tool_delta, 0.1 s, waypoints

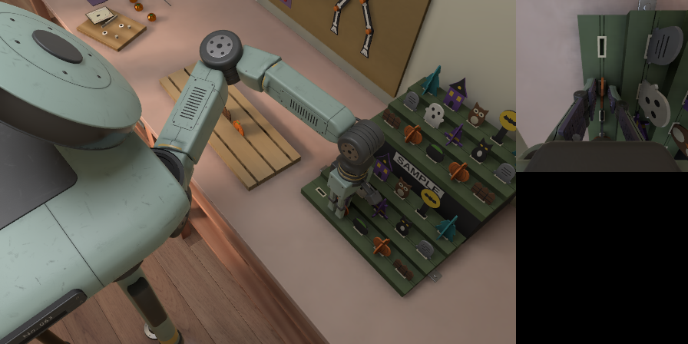R 206 951 554, 0 100 0, 79 0 61, 20. Base. Camera 1800, 0 83 56, 100 -1 0

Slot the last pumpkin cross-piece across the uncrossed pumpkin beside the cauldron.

R503499474500500500500 B500500500
